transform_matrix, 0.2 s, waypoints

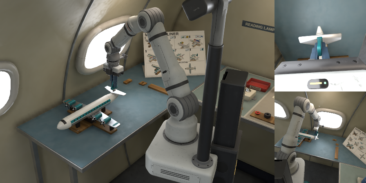R 518 -252 149, 0 0 -100, -95 30 -1, 7. Base. Camera -248 1312 1080, 32 -81 -49, -93 -37 0
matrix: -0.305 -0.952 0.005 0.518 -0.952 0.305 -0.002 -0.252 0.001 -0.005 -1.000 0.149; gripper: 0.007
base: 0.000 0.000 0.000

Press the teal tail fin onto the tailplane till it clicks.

matrix: -0.305 -0.952 0.005 0.519 -0.952 0.305 -0.002 -0.252 0.001 -0.005 -1.000 0.147; gripper: 0.000
